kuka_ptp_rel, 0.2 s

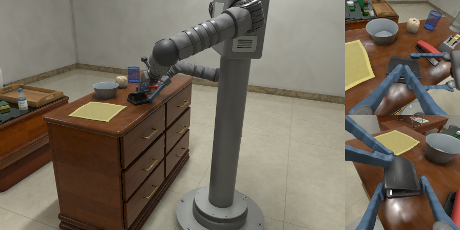R joints -21 -3 4 124 43 -66 152, 449 -173 422, 73 31 -60, 50 -85 18, 99. L joints 71 23 -109 109 28 -43 -105, 470 -121 481, 39 -66 -64, -86 -51 0, 0. Camera 426 1413 956, -8 -92 -38, -100 7 2

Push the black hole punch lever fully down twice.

R: PTP_REL {A1 0.06, A2 0.01, A3 0.02, A4 -0.07, A5 0.02, A6 -0.01, A7 0.01}
R: GRIP(89.0)
L: PTP_REL {A1 -1.60, A2 0.13, A3 -0.17, A4 -1.07, A5 -1.96, A6 0.89, A7 -0.09}
